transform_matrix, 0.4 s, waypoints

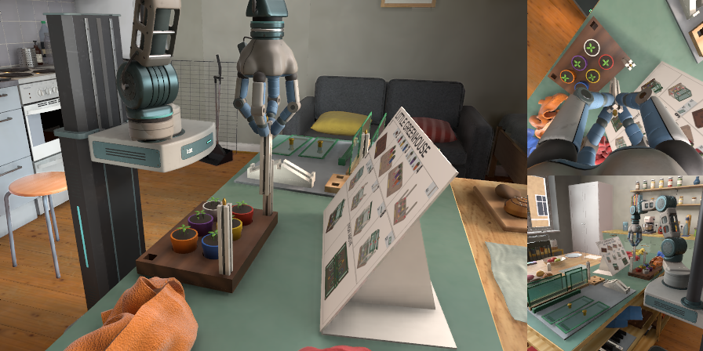R 507 -265 1047, 0 1 -100, 100 9 0, 12, tips 0 -15 156, 14 0 157, 0 16 156, -16 0 157. Base. Camera 795 -989 1234, -35 87 -35, 93 38 1
matrix: -0.093 0.996 0.001 0.507 0.996 0.093 0.005 -0.265 0.005 0.002 -1.000 1.047; gripper: 0.012; thumb: 0.000 -0.015 0.156; index: 0.014 0.000 0.157; middle: 0.000 0.016 0.156; ring: -0.016 0.000 0.157
base: 0.000 0.000 0.000

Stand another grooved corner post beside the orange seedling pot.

matrix: -0.085 0.996 0.000 0.415 0.996 0.085 0.005 -0.388 0.005 0.001 -1.000 1.047; gripper: 0.000; thumb: 0.000 0.003 0.146; index: -0.017 0.000 0.136; middle: 0.000 -0.013 0.138; ring: 0.013 0.000 0.138
